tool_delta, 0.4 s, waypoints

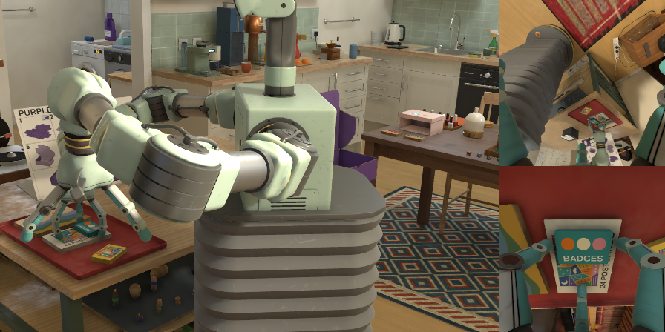R -437 667 1516, 0 100 0, 24 0 -97, 102, tips 0 -57 147, 55 32 146, -49 29 146. L -259 418 972, -2 98 21, -81 10 -57, 142, tips 0 109 127, 95 -55 129, -95 -55 129. Base. Camera 1587, 1 30 95, 100 -3 0

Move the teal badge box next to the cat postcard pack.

R509523474500500491477t500510500i484491500m514491499 L500500500500500500500t500500500i501500499m500500500 B500500500
